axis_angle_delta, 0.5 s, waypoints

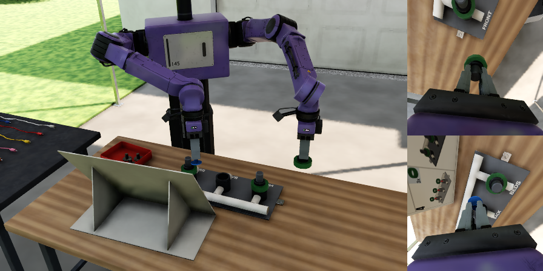R 572 -42 144, 21 -2 -98, -98 7 -21, 11. L 665 294 161, 0 0 -100, -92 38 0, 23. Base. Camera 1610 -125 799, -87 9 -49, 14 99 -6

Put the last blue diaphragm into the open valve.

right position: 1.5 8.5 -4.7; rotation: 0.11 -0.99 0.02 2.3; gripper: 0.0
left position: 0.0 0.0 0.0; gripper: 1.1
base: 0.0 0.0 0.0
